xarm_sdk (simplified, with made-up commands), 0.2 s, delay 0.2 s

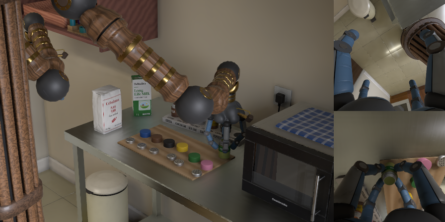R 582 -494 57, 0 0 -100, -46 89 0, 42, tips 0 -30 179, 31 0 179, 0 32 180, -31 0 179. L 439 271 162, 0 0 -100, 0 -100 0, 195, tips 0 110 179, 110 0 179, 0 -110 179, -110 0 179. Camera -1085 -1247 988, 79 47 -40, 52 -86 0
right.set_servo_cartesian([582.2, -494.2, 56.8, 180.0, -0.1, -152.4])
right.set_gripper_position(184)
right.move_thumb(0.0, -30.1, 179.4)
right.move_index(30.7, -0.1, 179.4)
right.move_middle(0.3, 31.8, 179.6)
right.move_ring(-31.1, 0.1, 179.5)
left.set_servo_cartesian([439.3, 270.5, 162.3, 179.9, 0.1, 0.0])
left.set_gripper_position(850)
left.move_thumb(0.0, 109.8, 178.8)
left.move_index(109.8, 0.0, 178.8)
left.move_middle(0.0, -109.8, 178.8)
left.move_ring(-109.8, 0.0, 178.8)

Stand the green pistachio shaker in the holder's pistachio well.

right.set_servo_cartesian([587.0, -493.5, 68.4, 180.0, -0.1, -152.4])
right.set_gripper_position(102)
right.move_thumb(0.0, -17.7, 172.8)
right.move_index(12.8, -0.1, 170.2)
right.move_middle(0.3, 13.7, 170.5)
right.move_ring(-12.7, 0.2, 170.4)
left.set_servo_cartesian([439.5, 270.7, 162.2, 179.8, 0.1, 0.0])
